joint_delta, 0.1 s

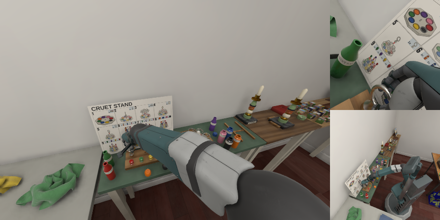R joints -68 16 100 22 0, 268 554 75, 3 7 -100, 37 92 7, 26, tips 15 26 124, 24 67 125, 7 67 125. Torso joints 399. Base. Camera 19 214 570, 74 38 -55, 46 -89 0

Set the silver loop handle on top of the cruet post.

R500513524462500501t500499500i500499500m500501501
